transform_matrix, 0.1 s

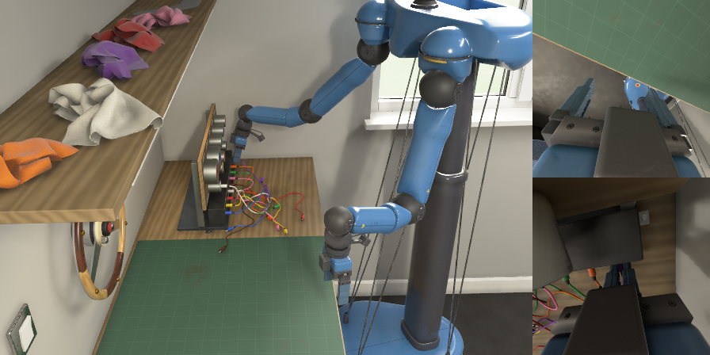R 506 -635 907, 25 -6 -97, -26 -97 -1, 11. L 437 387 983, 0 0 -100, 0 -100 0, 94. Base. Camera 885 1446 1958, -21 -85 -48, -97 26 -3
right matrix: 0.934 -0.257 0.249 0.506 -0.250 -0.966 -0.059 -0.635 0.256 -0.007 -0.967 0.907; gripper: 0.011
left matrix: 1.000 0.000 0.002 0.437 0.000 -1.000 -0.001 0.387 0.002 0.001 -1.000 0.983; gripper: 0.094
base: 0.000 0.000 0.000

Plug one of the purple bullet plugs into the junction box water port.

right matrix: 0.929 -0.256 0.266 0.520 -0.247 -0.967 -0.068 -0.640 0.275 -0.002 -0.962 0.906; gripper: 0.000
left matrix: 1.000 0.000 0.000 0.439 0.000 -1.000 0.000 0.386 0.000 0.000 -1.000 0.982
base: 0.000 0.000 -0.001
